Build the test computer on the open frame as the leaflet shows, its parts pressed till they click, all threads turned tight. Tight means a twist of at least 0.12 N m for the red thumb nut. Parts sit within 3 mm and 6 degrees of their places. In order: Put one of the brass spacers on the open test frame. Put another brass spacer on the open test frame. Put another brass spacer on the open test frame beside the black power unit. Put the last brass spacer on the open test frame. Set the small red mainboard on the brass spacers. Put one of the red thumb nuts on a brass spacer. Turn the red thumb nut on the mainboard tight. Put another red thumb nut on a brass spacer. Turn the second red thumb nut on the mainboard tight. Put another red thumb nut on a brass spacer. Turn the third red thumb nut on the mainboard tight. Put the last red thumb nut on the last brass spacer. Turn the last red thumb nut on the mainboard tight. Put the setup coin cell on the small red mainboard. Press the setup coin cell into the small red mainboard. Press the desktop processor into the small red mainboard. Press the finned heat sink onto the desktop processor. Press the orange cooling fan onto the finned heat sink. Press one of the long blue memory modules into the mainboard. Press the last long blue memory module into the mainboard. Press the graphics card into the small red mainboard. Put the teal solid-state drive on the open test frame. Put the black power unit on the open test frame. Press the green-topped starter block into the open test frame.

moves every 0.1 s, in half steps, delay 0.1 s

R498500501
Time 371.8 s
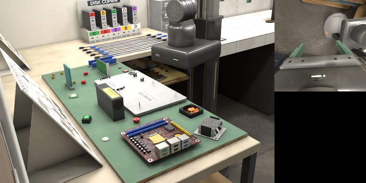C524 R600539549500600500433500574110e553446620

B501504497
B503515491
B506529482
B508542475
B510551469
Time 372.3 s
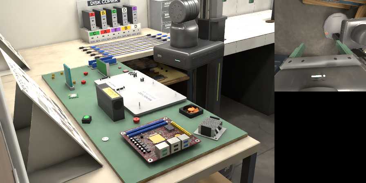C524 R601539541500600500436500577110e556446615

B512556465
B513558463
B512555465
B510549469
B508539475
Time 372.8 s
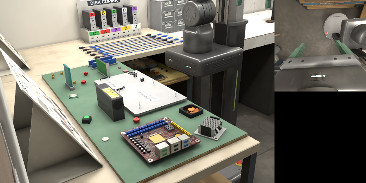C524 R605540509500600500446500584110e569446590

B506527483
B503513491
hold
hold
hold
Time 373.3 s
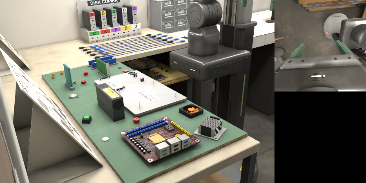C524 R604539499500600500450500587110e573446579

hold
hold
hold
hold
R491492501
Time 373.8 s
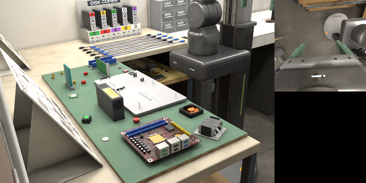C524 R604539499500600500450500587110e573446579

R479488503
R454494504
R430506506500500500460
R410516508500500500460
R398526510500500500460
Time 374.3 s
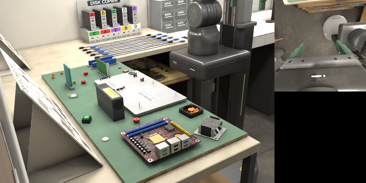C524 R593539500500600500450500586110e572446583

R394530512
R394532512499500503460
R395534514499500503460
R396534516501500502460
R397534517501500502460
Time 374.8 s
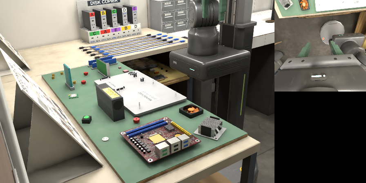C524 R565548503501600500450500587070e574446585

R396534520499500503464
R395534521
R396534523
R398534524
R398534524
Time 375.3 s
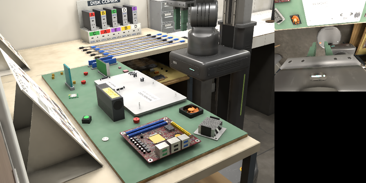C524 R537557509500600500450501587028e575446576

R398534526
R397534529
R398534531
R401534532
R402534533
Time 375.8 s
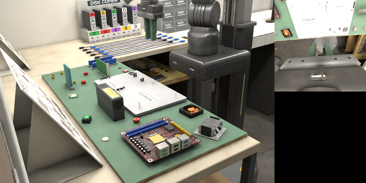C524 R509566517500600500450501587028e565447563

R401534536
R402534538
R402534538
R403534540
R404534541
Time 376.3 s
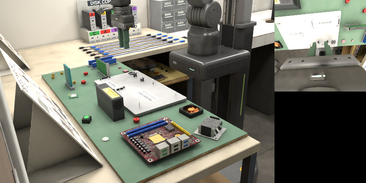C524 R483576527500600500450500587028e547452554

R405534543
R406534545
R409534546
R410532547
R411532549
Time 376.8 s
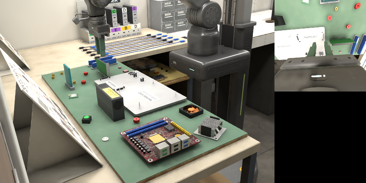C524 R457585539500600500450500587028e525461552

R412532551
R412532552
R412532552
R413532554
R414532556
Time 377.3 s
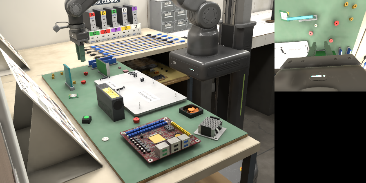C524 R432594553500600500450500587028e505474555

R415532558
R418532558
R425534554
R436534548
R450532538
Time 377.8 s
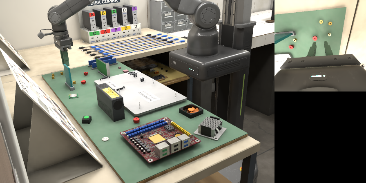C524 R410604568500600500450500587028e488491563

R465528527
R481524515
R494518506
hold
R502500499
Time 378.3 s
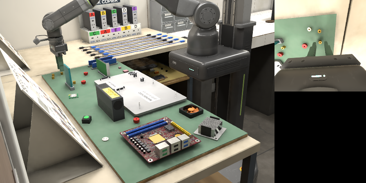C524 R403611574500600500450500586028e481501566

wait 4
R503496498
hold
R504496500
hold
hold
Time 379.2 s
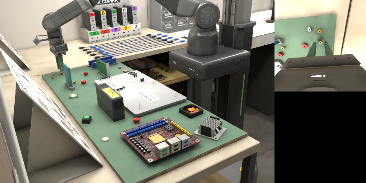C524 R403611574500600500450500587028e481501566

hold
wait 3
R502508499
R502518499
R502522499
R502518499500500500500
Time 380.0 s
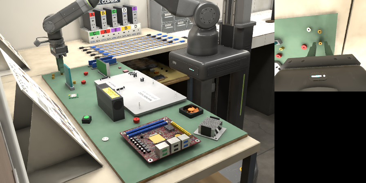C524 R403613574500600500450500587028e480502566

R502512499
R502506499
hold
hold
R502498499500500500472
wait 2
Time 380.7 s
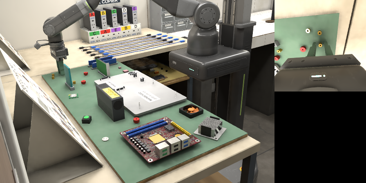C524 R403616574500600500450500587028e479505566

hold
hold
hold
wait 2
R504486500
R508474498
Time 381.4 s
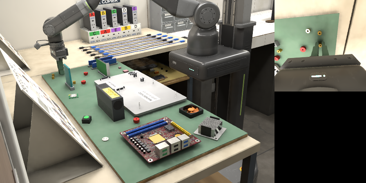C524 R403616574500600500450500587010e479505566

R524464489
R543462478
R566466467
R585476458
R593484453
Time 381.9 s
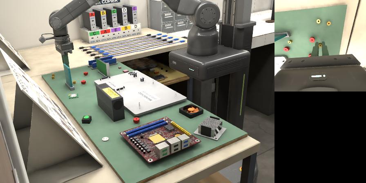C524 R414608568500600500450500587010e486494563

R595488452
R595490452
R596490454
R596490454
R595492452
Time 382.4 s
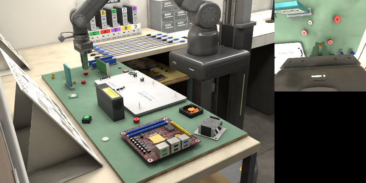C524 R439605555500600500450500587010e500478556

R595492452
R595492452
R595492452
R595492452
R594490455
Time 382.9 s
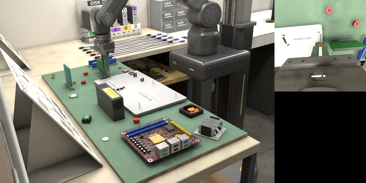C524 R465603542500600500450500587010e515468549

R594490455
R595492452
R595492452
R594492455
R592492456
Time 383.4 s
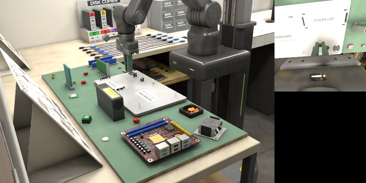C524 R490601529499600500450500587010e531461542

R585496458
R576502463
R561508470
R544512477
R526516490
